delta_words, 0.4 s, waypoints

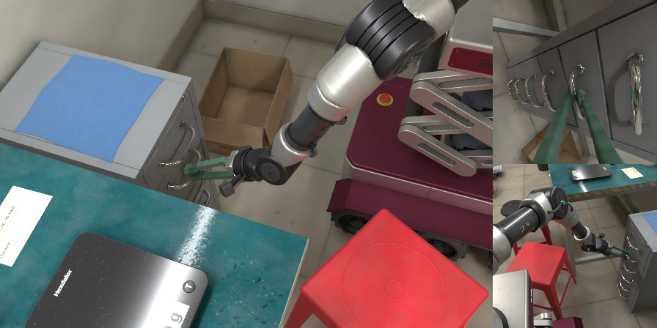R -184 1007 634, -77 58 29, -54 -82 21, 7. Camera 1044, -5 84 54, 100 6 0

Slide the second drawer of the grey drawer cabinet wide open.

R right 136 up 2 near 51 tipaway 0 close 7
